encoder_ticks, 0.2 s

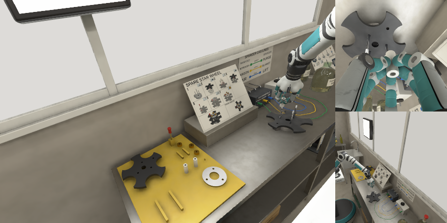R joints 47 28 97 1 37 -16, 491 -463 1023, 22 -22 -95, 81 -51 30, 14, tips 0 -15 146, 16 -5 146, 10 14 146, -8 11 147, -13 -4 146. Torso joints 701. Base. Camera 105 424 1489, 78 -39 -48, -52 -84 -16
2588,2366,3150,2063,2471,1870,14,0,-15,146,16,-5,146,10,14,146,-8,11,147,-13,-4,146,701,0,0,2048

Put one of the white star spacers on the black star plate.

2628,2424,3048,2054,2526,1881,0,0,-4,141,0,-2,137,1,3,139,1,-1,138,1,1,138,701,0,0,2048
